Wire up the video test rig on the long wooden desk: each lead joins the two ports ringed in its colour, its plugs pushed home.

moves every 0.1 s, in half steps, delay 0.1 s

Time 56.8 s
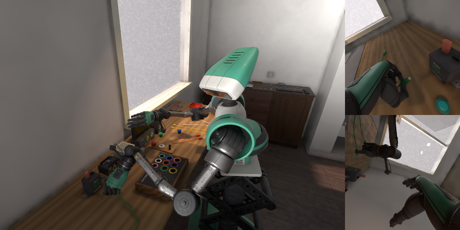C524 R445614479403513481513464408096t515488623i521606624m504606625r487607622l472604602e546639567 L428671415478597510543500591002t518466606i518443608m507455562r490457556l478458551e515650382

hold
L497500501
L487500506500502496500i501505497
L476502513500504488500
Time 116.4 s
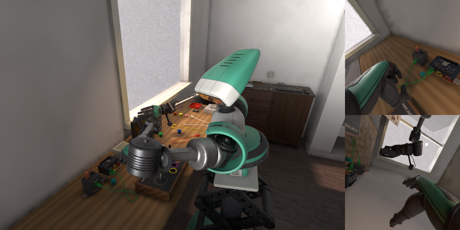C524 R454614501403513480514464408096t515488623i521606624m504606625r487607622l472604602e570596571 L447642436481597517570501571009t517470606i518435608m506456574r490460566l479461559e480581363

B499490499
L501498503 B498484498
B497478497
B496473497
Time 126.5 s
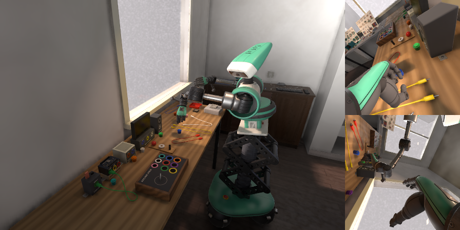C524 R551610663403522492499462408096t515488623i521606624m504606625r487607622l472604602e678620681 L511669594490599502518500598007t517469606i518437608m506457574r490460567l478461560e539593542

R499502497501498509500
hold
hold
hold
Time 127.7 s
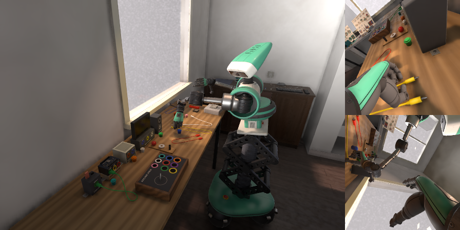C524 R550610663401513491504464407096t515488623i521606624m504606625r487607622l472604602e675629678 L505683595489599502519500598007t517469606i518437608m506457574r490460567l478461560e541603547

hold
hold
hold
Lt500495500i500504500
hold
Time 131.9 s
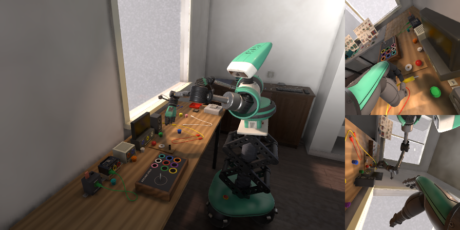C524 R551612655408532478506457410096t515488623i521606624m504606625r487607622l472604602e670629680 L491651550491600503520499598000t517462606i519447608m506455564r490457556l478458551e537580502

R508510471495492460500e474494508
R508510471494494456500e471490509
R509512473496498450500e469488511
R509512480499502447500e469486511
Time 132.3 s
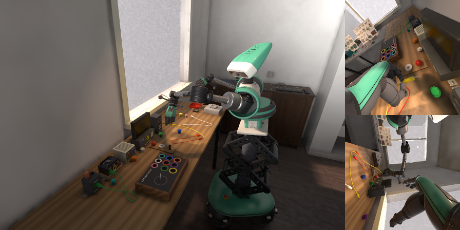C524 R552615649421554472499453412096t515488623i521606624m504606625r487607622l472604602e666628681 L491651550491600503520499598000t517462606i519447608m506455564r490457556l478458551e537580502

R510510484500508445500e467484510
R510508491502516446500e470482509
R510506497504524444500e470480509
R508502503506532445500e470476509
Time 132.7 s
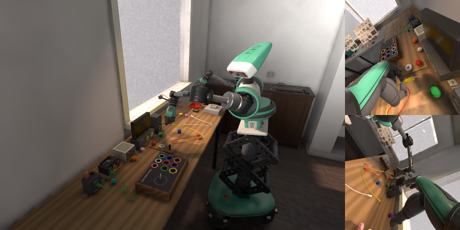C524 R556619646451584477472460413096t515488623i521606624m504606625r487607622l472604602e657623684 L491651550491600503520499598000t517462606i519447608m506455564r490457556l478458551e537580502

R506498508505538449500e471472509
R504494512505546453500e472472507
R502488518507552456500e472470507
R499482521507556462500
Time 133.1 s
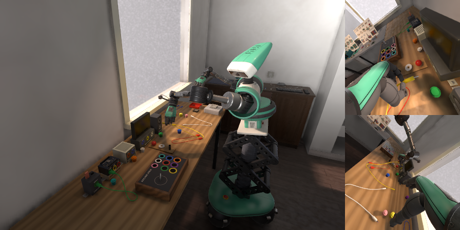C524 R558620648478597490440478423096t515488623i521606624m504606625r487607622l472604602e652619685 L491651550491600503520499598000t517462606i519447608m506455564r490457556l478458551e537580502

R499480523507560468500
R496476524506562475500
R495472526506564483500e484464505
R495470526506564489500e490462505
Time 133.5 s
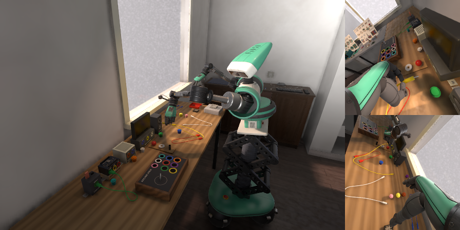C524 R558615654502600499408502462096t515488623i521606624m504606625r487607622l472604602e646610687 L491651550491600503520499598000t517462606i519447608m506455564r490457556l478458551e537580502

R495468526506562494500e489466502
R496466524505558498500e487470500
R497468522504552501500e489472501
R495470520502548505500e493478502
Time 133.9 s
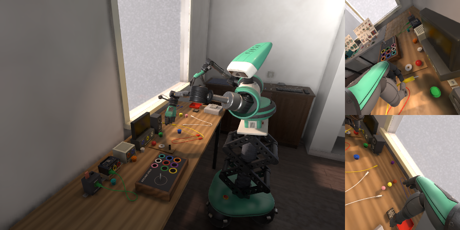C524 R557609659507600500400507502096t515488623i521606624m504606625r487607622l472604602e644605687 L491651550491600503520499598000t517462606i519447608m506455564r490457556l478458551e537580502

R495472520502542507500e494480500
R497474516502536507500e494482500
R500478513501528504500e496482499
R501486509501520504500
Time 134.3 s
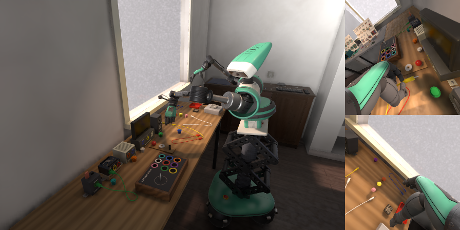C524 R556603663502600500406502534096t515488623i521606624m504606625r487607622l472604602e642600687 L491651550491600503520499598000t517462606i519447608m506455564r490457556l478458551e537580502

R500488506501512504500
R501498503502506501500
R499498502500502500500
hold
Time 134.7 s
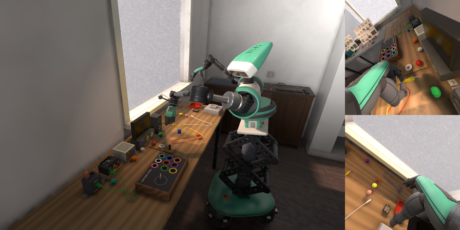C524 R556601664500600500410500544096t515488623i521606624m504606625r487607622l472604602e642599687 L491651550491600503520499598000t517462606i519447608m506455564r490457556l478458551e537580502

hold
hold
hold
L498504482507502498500
L492510461514506496500
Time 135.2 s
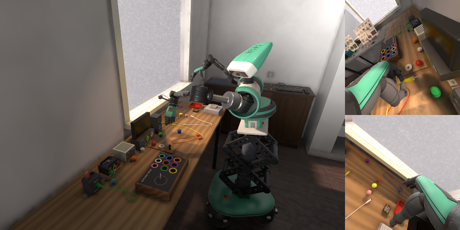C524 R556601665500600500410500544096t515488623i521606624m504606625r487607622l472604602e642599687 L491651549491600505521497598000t517462606i519447608m506455564r490457556l478458551e538580500

L483520431523510495500
L478530410529514495500
L480542411526512498500e542542394
L483550425519508500500e537546422
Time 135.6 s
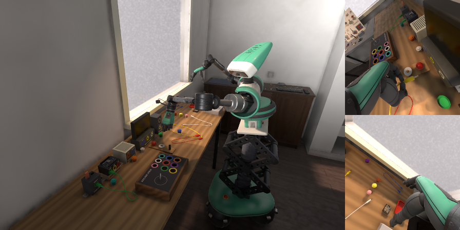C524 R556601664500600500410500544096t515488623i521606624m504606625r487607622l472604602e642599687 L487656535495598521528481594000t517462606i519447608m506455564r490457556l478458551e542584484

L487556445510504501500e524536453
L492554461504502501500e511518480
L496544475l500500501e506516489
L496526486t501495498i501505497e501512496
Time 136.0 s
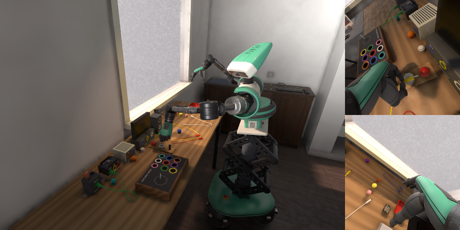C524 R556601665500600500410500544096t515488623i521606624m504606625r487607622l472604602e642599687 L485668524496596528531474592000t517462606i519447608m506455564r490457556l478458551e548591473

L498512493e501506498
Le500500500
hold
hold
hold
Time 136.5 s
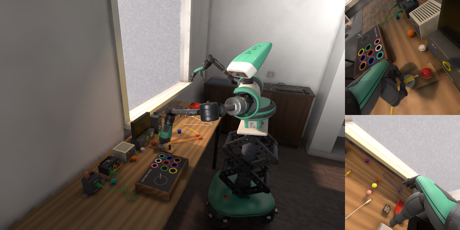C524 R556601665500600500410500544096t515488623i521606624m504606625r487607622l472604602e642599687 L484671523496596528531475592000t518462606i519447608m506455564r490457556l478458552e548593472

R494500492503492503500
R486502480504482506500
R476504466508470509500
R467508455511458512500e494506498
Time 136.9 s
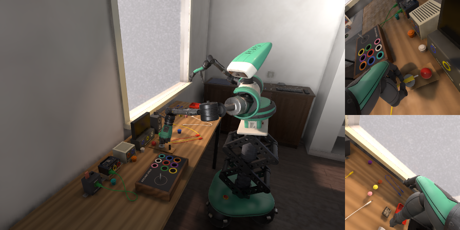C524 R554601662497600502406497535096t515488623i521606624m504606625r487607622l472604602e641600687 L484671523496596528531475592000t518462606i519447608m506455564r490457556l478458552e548593472

R460508449512452515500
R459508446511450517500
R460510444511450518500
R460510444510450520500
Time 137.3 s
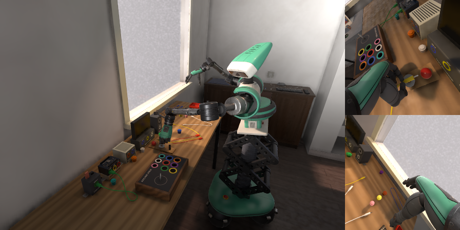C524 R545603651484598508401484499096t515488623i521606624m504606625r487607622l472604602e639602686 L484671523496596528531475592000t518462606i519447608m506455564r490457556l478458552e548592472

R458510443512450521500
R458510443511452523500
R458510443511452525500
R458512443512454527500
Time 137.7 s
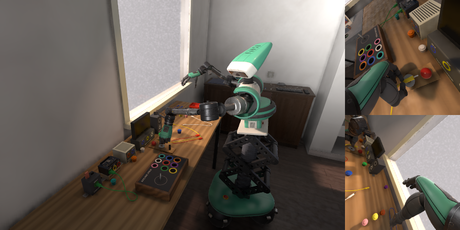C524 R534605637463593507415469458096t515488623i521606624m504606625r487607622l472604602e634608685 L484671523496596528531475592000t518462606i519447608m506455564r490457556l478458552e548592472

R458512443513456530500
R456512443512456532500e479524488
R454512442512458534500
R453514440511460535500
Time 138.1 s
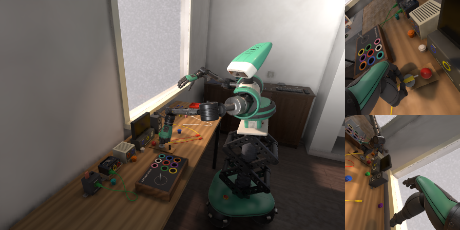C524 R525607626444583501438459433096t515488623i521606624m504606625r487607622l472604602e630612683 L484671523496596528531475592000t518462606i519447608m506455564r490457556l478458552e548592472

R452514437512462538500
R452516437514464541500
R450516435512468544500
R449516434512472546500
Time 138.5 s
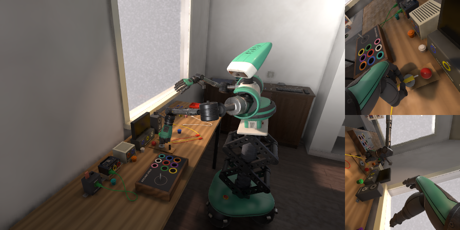C524 R513609612424564490472453416096t515488623i521606624m504606625r487607622l472604602e623620677 L484671523496596528531475592000t518462606i519447608m506455564r490457556l478458552e548593472

R449516432513478549500
R447518431513482549500
R447518431513486549500
R450516435511492548500
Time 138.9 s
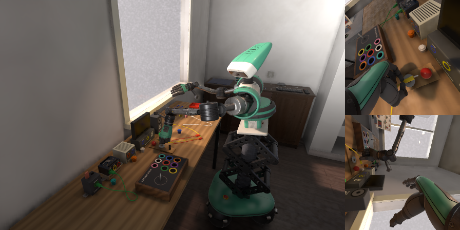C524 R501612596408535481502456410096t515488623i521606624m504606625r487607622l472604602e614630667 L484671523496596528531475592000t518462606i519447608m506455564r490457556l478458552e548593472

R462512449510496539500
R476506466506498525500
R489502483504498512500
hold
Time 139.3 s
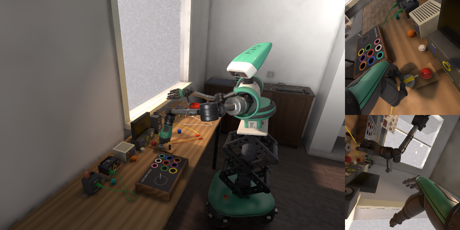C524 R493613587403513480514463408096t515488623i521606624m504606625r487607622l472604602e608640653 L484671523496596528531475592000t518462606i519447608m506455564r490457556l478458552e548593472

hold
hold
hold
L492502504501500498500
L480502508499500496500
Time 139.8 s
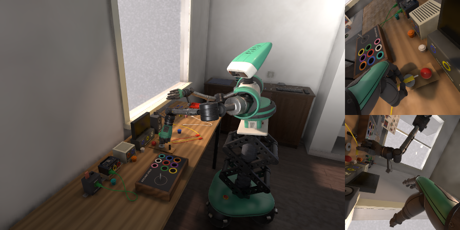C524 R493613587403513480514464408096t515488623i521606624m504606625r487607622l472604602e608640652 L484671523496596528531475592000t518462606i519447608m506455564r490457556l478458552e548593472

L465504516496502492500
L456506523496504492500
L451508526496504492500
L454506522496502492500
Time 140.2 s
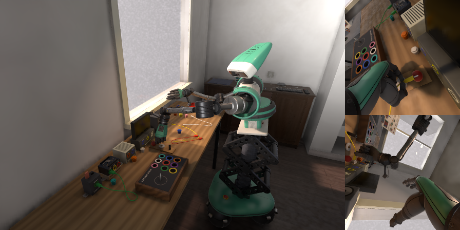C524 R493613587403513480514464408096t515488623i521606624m504606625r487607622l472604602e608640652 L476672526502597526531475592000t518462606i519447608m506455564r490457556l478458552e543592480

L462504519496502494500e478500554
L472502514t501494497i501506497
L482500509500500500500t500495498i500505497
L490500505
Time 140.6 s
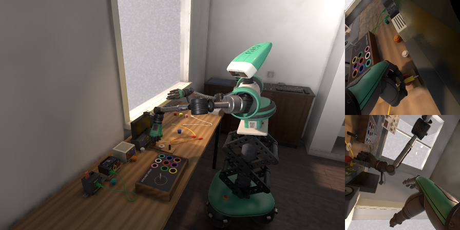C524 R493613587403513480514464408096t515488623i521606624m504606625r487607622l472604602e608640652 L469673530506597524531476592000t518462606i520447608m506455564r490457556l478458552e538593491

hold
hold
hold
hold
L497500501
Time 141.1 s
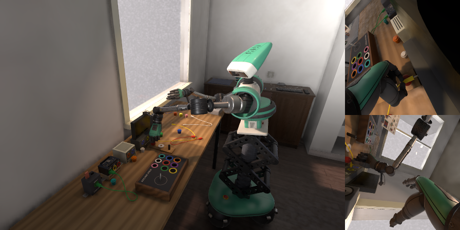C524 R493613587403513480514464408096t515488623i521606624m504606625r487607622l472604602e608640652 L468673531505597524531475592000t517462606i519447608m506455564r490457556l478458552e537594493

L495498502
L492498504
L490500505
L490502505501500503500
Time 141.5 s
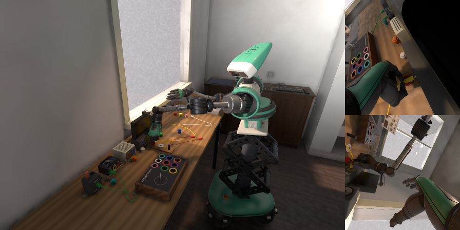C524 R493613587403513480514464408096t515488623i521606624m504606625r487607622l472604602e608640652 L467673531505597524531475592000t517462606i519447608m506455564r490457556l478458552e537594494

L492504506504500508500
L492504506504500508500t502494497i501506497
L492504506502500505500t502493496m500500499
Lt502494497i501505497
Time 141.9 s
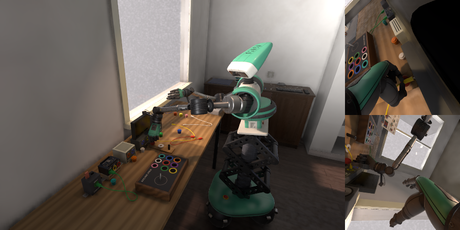C524 R494613586403513480515464408096t515488623i521606624m504606625r487607622l472604602e608640652 L465673532501597526532475592000t516462606i519447608m507455563r490457556l478458552e537594493

Lt502496498i501504498m500500502r500501502l501501501
Lt502495498m500501503r500501503l501501502
Li501505498m500501504r500501503l501501502
L494504504502502501500t502494497m500501503r500501503l500500502
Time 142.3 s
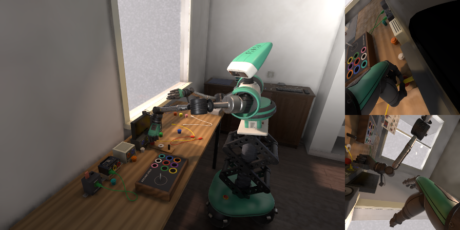C524 R493613587403513480515464408096t515488623i521606624m504606625r487607622l472604602e608640652 L465673532501597526532475591000t516462606i519447607m507456565r490458558l479459553e537594493

L492504506503502503500t502496498i501504498m500500503l500500502
L489504507502500505500t502495498r500501502
L486504510502500505500t502494497i501505498m500500502l501501501
L485504512504500506500i500506497
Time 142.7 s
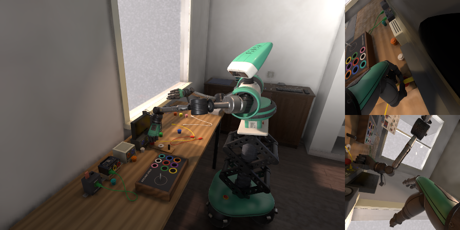C524 R494613586403513480515464408096t515488623i521606624m504606625r487607622l472604602e608640652 L464673532498596527532475591000t516462606i520447607m507456569r490459561l478460555e537594493

L482504515504502508500t502493497
L482504515504502508500t503492496i501507496
L484504516
L485504514t506491496i502510495m500500499
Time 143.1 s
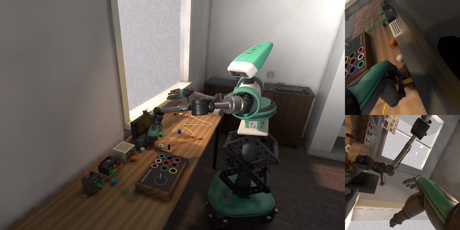C524 R494613586403513480515464408096t515488623i521606624m504606625r487607622l472604602e608640652 L463673532494596529533475591000t513462606i519445608m507456570r490459561l479461556e537595492

hold
hold
L483504518t506490495i502511494m500500499r500499499l500499499
L482504521
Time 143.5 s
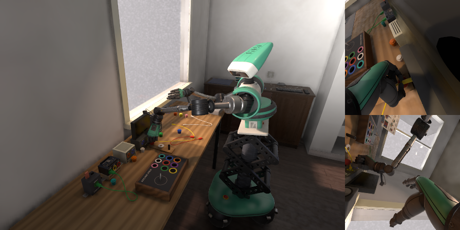C524 R494613586403513480515464408096t515488623i521606624m504606625r487607622l472604602e608640652 L463673532494596529533475591000t512462606i519445608m507456569r490459561l479460556e537595492

L480506523t507488494i502513493
L483506519
hold
L486504516t508487494i502515492m500500499r500500499
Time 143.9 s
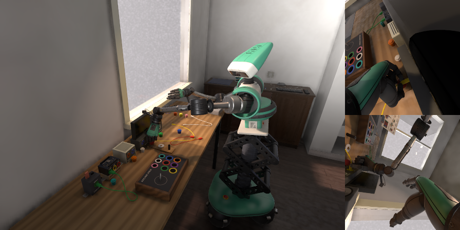C524 R494613586403513480515464408096t515488623i521606624m504606625r487607622l472604602e608640652 L462673534494596529533475591000t510461605i519445608m507456568r490459561l479460555e537595494

L486504516502502501500
Lt509486493i503516491l500500499
hold
Lt509485492i503517489m500499499r500499499
L486504516501502503500
L483504519502502505500t510484491i504518488m500500499
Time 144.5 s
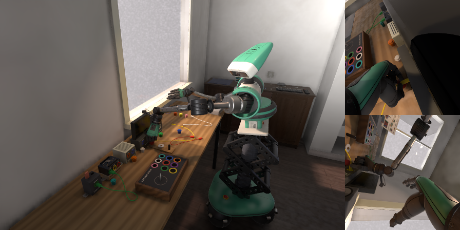C524 R494613586403513480515464408096t515488623i521606624m504606625r487607622l472604602e608640652 L462673534493595529533475591000t510461605i519445608m507456567r490458559l478460554e537595494

L480504521
L481504519503502503500t510483491m500500499r499500499l500499499
Lt510483490i504519487
hold
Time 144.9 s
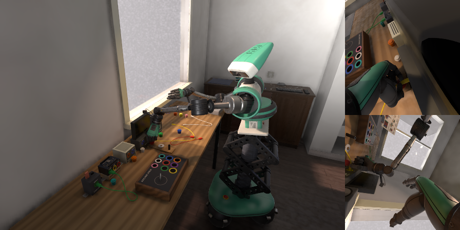C524 R494613586403513480515464408096t515488623i521606624m504606625r487607622l472604602e608640652 L461673534491595530533475591000t509461604i519445608m507456566r490458559l478459553e537595493

Lt511482489i505520486m500500499r500500499
hold
Lt511481489i505521485l501500499
L487502514
L490502509l500500499
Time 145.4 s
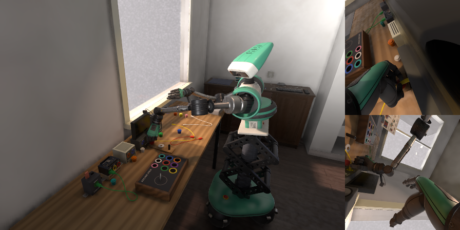C524 R494613586403513480515464408096t515488623i521606624m504606625r487607622l472604602e608640652 L461673534490595530533474591000t509461604i519445608m507456565r490458558l478459552e537595493

L498500506t509487493i503514490m500500502r500500502l501500501
L504498501t508500499i500500497m500501505r500500504l501503503e502490494
L504498501t505508503i499491500m500502508r500503505l500501504
L504498499t505510503i498490500m499500507r500502506l500501503
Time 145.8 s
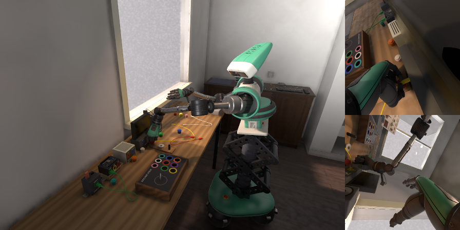C524 R493613587403513480514464408096t515488623i521606624m504606625r487607622l472604602e608640652 L462673534491595531534474590000t512462605i519444607m507457568r490458560l479460554e538594491

L505492497t506510504i498490501r500501505l500500502
L509482492t503504500i500496500m500499502r500500502l500500502
L517466487t501500499i500499500m500500501r500499501
L528450480i500502500l500500502
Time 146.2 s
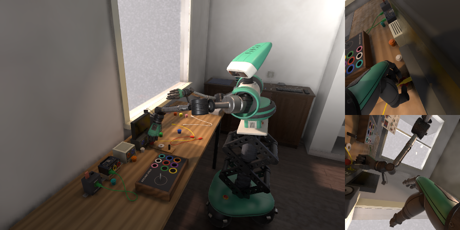C524 R493613587403513480514464408096t515488623i521606624m504606625r487607622l472604602e608640652 L463671533491595531535474590012t518472608i517434608m506456574r490460565l478461557e538593489

L543432479500502500500
L555422481497506501500
L557426481491518508500l501500501
L551436481487530514500e539490441
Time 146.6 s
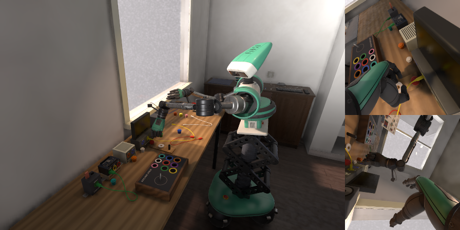C524 R493613587403513480515464408096t515488623i521606624m504606625r487607622l472604602e608640652 L472658529490595530536475590010t518471607i517435608m506457574r490459566l478461559e545589478

Re501498504 L546444484483538518500e544496445
L543450485481540519500
L534464488483534518500
L522472493487526513500
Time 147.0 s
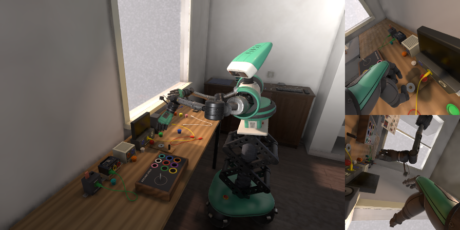C524 R493613587403513480514464408096t515488623i521606624m504606625r487607622l472604602e608640653 L483644524484596521563494577010t518471607i517435608m506457574r490459566l479461559e556590463

L512486496
hold
L500500500500500500500
hold
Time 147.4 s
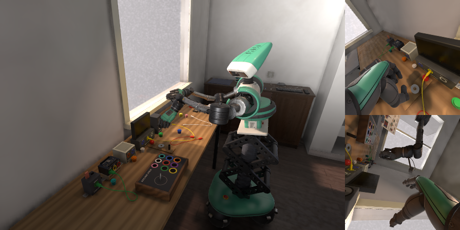C524 R493613587403513480514464408096t515488623i521606624m504606625r487607622l472604602e608640653 L485642523481597518570500572010t518471607i517435608m506457574r490459566l479461559e558591461

hold
L487514506502492494500
L471528516505484487500
L454546524507474479500
L439560530511464474500
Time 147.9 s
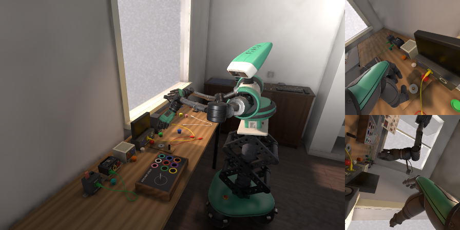C524 R493613587403513480514464408096t515488623i521606624m504606625r487607622l472604602e608640653 L481646526487597519563494577010t518471607i517435608m506457574r490459566l479461559e551588469

L437566531513460475500e439494593
L444562529513460479500e448504592
L454556522511472487500
L466552518506484494500
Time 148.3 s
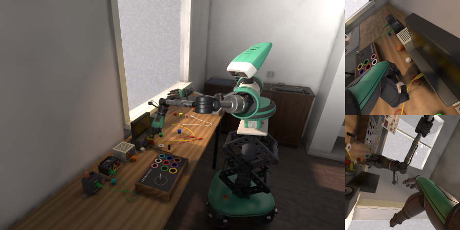C524 R493613587403513480514464408096t515488623i521606624m504606625r487607622l472604602e608640653 L470658532497597525539478589010t518471607i517435608m506457574r490459566l479461559e541587485

L480546510
L490538503
L496526501
L500514500
